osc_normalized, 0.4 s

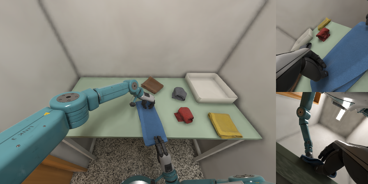R 317 -119 817, 98 18 -6, 6 1 100, 23, tips 15 26 125, 21 64 126, 4 64 125. L 527 -105 820, 0 0 -100, -8 100 0, 9, tips 15 -35 124, 21 -58 125, 4 -59 125. Base. Head -5 46. Camera 148 -7 1366, 69 -6 -72, -9 -100 0

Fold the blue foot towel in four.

[-0.001, 0.002, -0.023, 0.000, 0.000, 0.000, 0.85, 0.001, 0.039, 0.001, -0.002, -0.047, 0.001, 0.000, -0.039, 0.001, 0.000, 0.000, 0.000, 0.000, 0.000, 0.000, 0.77, 0.000, 0.000, 0.000, 0.000, 0.000, 0.000, 0.000, 0.000, 0.000, 0.000, 0.000, 0.000, 0.000, 0.000]
